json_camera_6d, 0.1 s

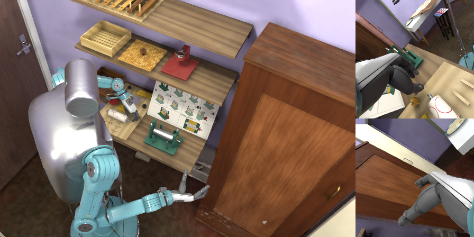R 82 272 1370, 53 -71 46, 80 60 0, 96, tips 15 -12 123, 21 106 124, 4 106 125. L -277 -4 1844, -5 66 75, -78 -49 39, 28, tips 15 -25 124, 21 -68 125, 4 -68 125. Base. Camera 1534, 8 -63 -77
{"right": {"position": [0.082, 0.272, 1.370], "rotation": [0.273, -0.370, -0.888, 0.801, 0.598, -0.003], "gripper": 0.096, "thumb": [0.015, -0.012, 0.123], "index": [0.021, 0.106, 0.124], "middle": [0.004, 0.106, 0.125]}, "left": {"position": [-0.277, -0.004, 1.844], "rotation": [-0.626, 0.566, -0.536, -0.778, -0.494, 0.388], "gripper": 0.028, "thumb": [0.015, -0.025, 0.124], "index": [0.021, -0.068, 0.125], "middle": [0.004, -0.068, 0.125]}, "base": [0.000, 0.000, 0.000]}

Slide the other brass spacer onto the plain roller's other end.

{"right": {"position": [0.082, 0.272, 1.370], "rotation": [0.273, -0.370, -0.888, 0.801, 0.598, -0.003], "gripper": 0.096, "thumb": [0.015, -0.012, 0.123], "index": [0.021, 0.106, 0.124], "middle": [0.004, 0.106, 0.125]}, "left": {"position": [-0.260, -0.029, 1.866], "rotation": [-0.692, 0.522, -0.499, -0.719, -0.562, 0.409], "gripper": 0.028, "thumb": [0.015, -0.025, 0.124], "index": [0.021, -0.068, 0.125], "middle": [0.004, -0.068, 0.125]}, "base": [0.000, 0.000, 0.000]}
